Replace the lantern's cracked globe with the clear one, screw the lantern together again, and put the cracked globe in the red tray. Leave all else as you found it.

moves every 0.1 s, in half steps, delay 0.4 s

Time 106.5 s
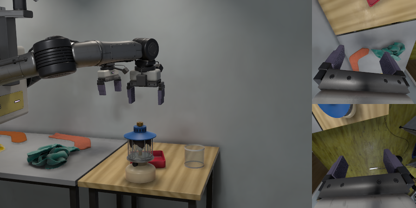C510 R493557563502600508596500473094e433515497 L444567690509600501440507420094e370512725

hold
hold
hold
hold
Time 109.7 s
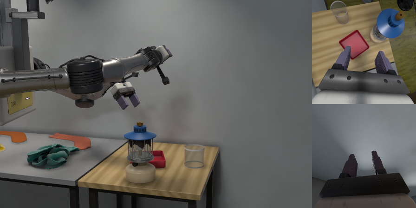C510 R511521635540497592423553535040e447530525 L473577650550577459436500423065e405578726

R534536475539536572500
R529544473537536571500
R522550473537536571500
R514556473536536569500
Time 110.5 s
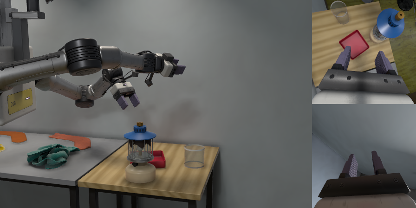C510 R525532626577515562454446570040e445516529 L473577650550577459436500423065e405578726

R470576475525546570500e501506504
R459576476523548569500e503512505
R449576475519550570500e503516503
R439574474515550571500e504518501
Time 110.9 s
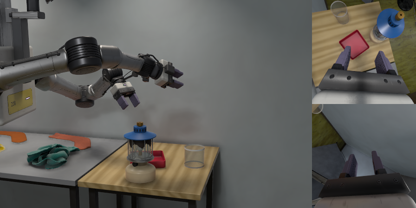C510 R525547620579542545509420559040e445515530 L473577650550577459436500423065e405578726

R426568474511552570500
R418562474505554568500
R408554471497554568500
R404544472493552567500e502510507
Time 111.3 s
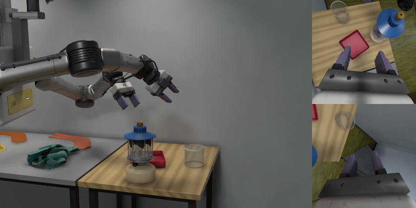C510 R516563614563572528564431534040e446518531 L473577650549577459436500423065e405578726

R412530474489544559500e500504506
R429518479487534546500
R452508486489522530500
R473504492493512517500
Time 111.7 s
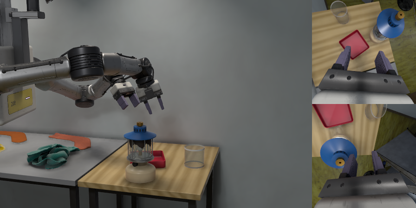C510 R498575608529595512596470501040e447522531 L473577650550577459436500423065e405578726

R489500495496506507500
R496500499
R500500500
hold
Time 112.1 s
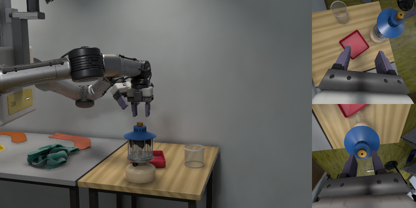C510 R485578605502600501598498480040e447522532 L473577650549577459436500423065e405578726

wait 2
R500512500
R500524500
R500534500
R502534501502500501460
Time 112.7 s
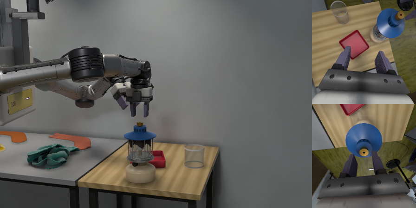C510 R484578604500600499598500479040e447523532 L473577650550577459436500423065e405578726

R502532501
R500524500500500500500
R500514500
hold
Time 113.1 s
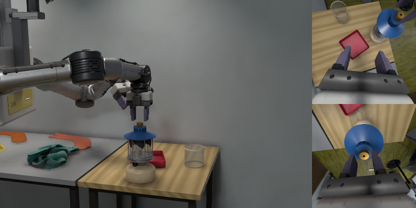C510 R484583604500600500598500479040e447525532 L473577650550577459436500423065e405578726

hold
L500500500
hold
hold
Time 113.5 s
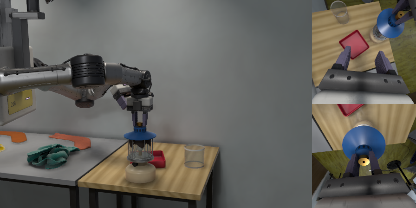C510 R484588604500600500598500479025e448528533 L473577650550577459436500423065e405578726

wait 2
R500504500500496500500
R502508501500492500500
R502510499500478500500
R501510498500462500500
R501510498500430500500e501506498
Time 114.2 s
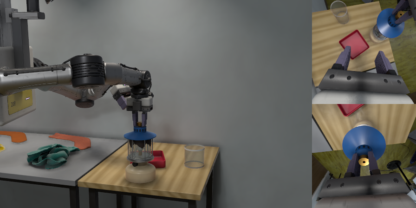C510 R484588604500600500598500479024e448528533 L472577650550577459436500423065e405578727

R502510499500402500500e501510498
R502510501500386500500e501514498
R502510499500384500500e501512498
R502510499500384500500e501512498
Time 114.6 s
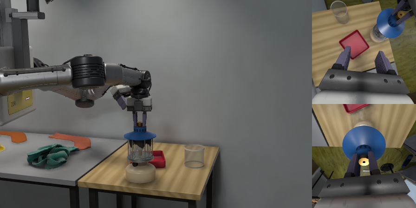C510 R484588604500600500600500499024e448529532 L472577650550577459436500423065e405578726

R502508499500382500500e502514501
R502508501500382500500e501514498
R502508501500382500500e501514498
R502508501500384500500e501510502
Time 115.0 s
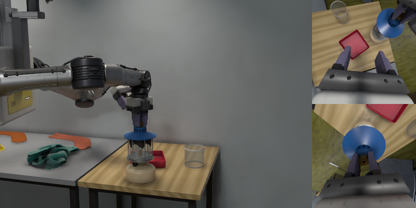C510 R484588604500600500578500563024e448530532 L472577650550577459436500423065e405578726

R502506501500384500500e501510502
R502506501500382500500
R502506501500382500500
R502506501500382500500e501506502
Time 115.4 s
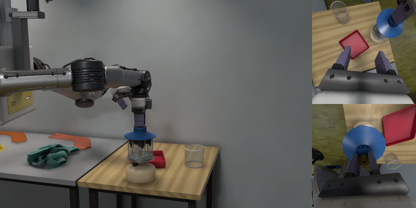C510 R484588604500600500496500600024e448531532 L472577650550577459436500423065e405578727

R502504501500382500500
R502504501500382500500
R502504501500384500500e500506500
R501502502500384500500
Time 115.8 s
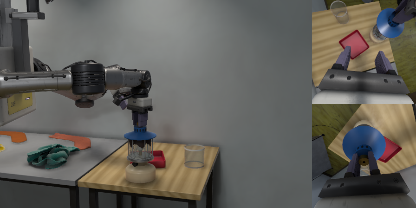C510 R484588604500600500424500565024e448533531 L472577650550577459436500423065e405578726

R501502502500382500500
R501502502500382500500e501504504
R499502502500382500500
R499500502500382500500
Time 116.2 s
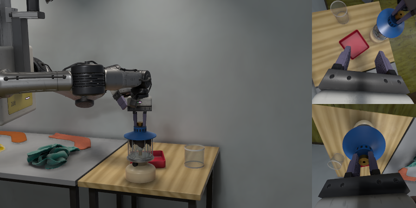C510 R484588604500600500401500489024e448534531 L472577650549577459436500423065e405578727

R499500502500382500500e500502500
R499500502500384500500
R499500502500384500500
R500500500500384500500e500502500
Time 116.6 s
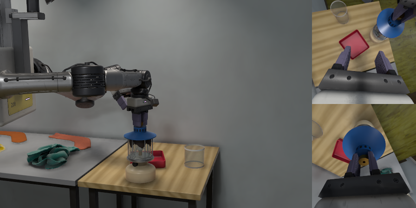C510 R484588604500600500441500419024e448535531 L472577650549577459436500423065e405578726

R500500500500384500500
R500500500500384500500
R500500500500392500512e500502500
R500500500500430500500
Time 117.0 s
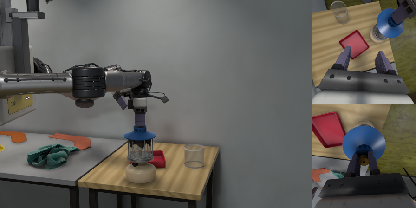C510 R484588604500600500520500402024e448536531 L473577650550577459436500423065e405578727

R500500500500472500500
hold
R500498500
hold
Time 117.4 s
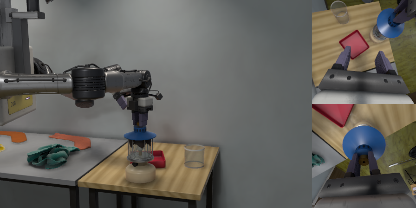C510 R484587604500600500583500444025e448536531 L472577650550577459436500423065e405578727

hold
hold
R500500500500546500500
R500500500500592500500
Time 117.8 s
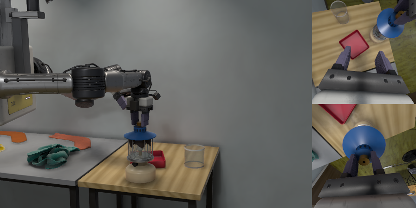C510 R484587604500600500586500448036e448536531 L472577650550577459436500423065e405578727

R500502500500614500500e499494498
R500502500500614500500
R500500500500614500500
R500500500500614500500e500498500
R500500500500616500500
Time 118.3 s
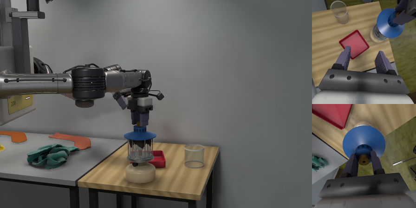C510 R484587604500600500566500425036e448537531 L472577650550577459436500423065e405578727

R500498500500616500500e500494500
R500500500500616500500
R500500500500616500500e501492504
R500502500500616500500
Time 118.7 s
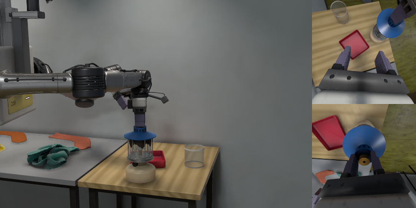C510 R484587604500600500490500400036e448536531 L472577650550577459436500423065e405578727

R500498500500614500500
R500496500500614500500e500494500
R500500500500616500500
R500502500500616500500e499490502
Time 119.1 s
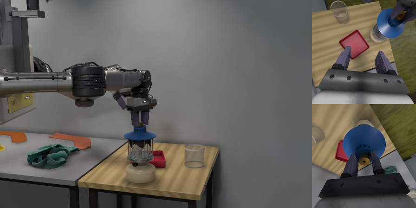C510 R484587604500600500420500440036e448535531 L473577650550577459436500423065e405578727

R500502500500616500500
R500498500500616500500
R500500500500616500500e499492502
R500502500500614500500
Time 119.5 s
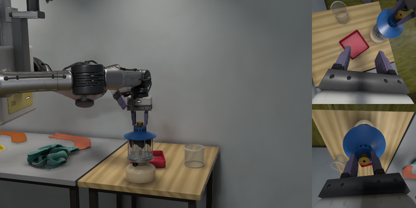C510 R484587604500600500402500517036e448534531 L473577650550577459436500423065e405578727

R500500500500614500500
R500500500502616501500e500494500
R500500500500616500500
R500500500500616500500
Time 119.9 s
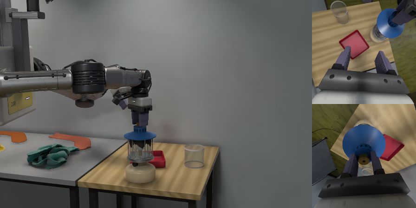C510 R484587604500600500446500584036e448532532 L473577650550577459436500423065e405578727

R500500500500616500500e499492502
R500500500500616500500
R500498500500614500464e499484504
R500500500500614500500
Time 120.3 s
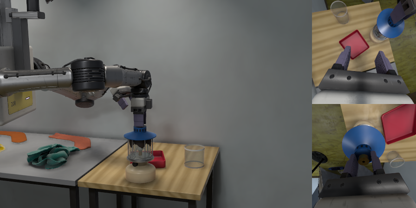C510 R484587604500600500525500597036e448531532 L472577650550577459436500423065e405578727

R500500500500608500500
R500500500500570500500
R500500500501528498500
hold
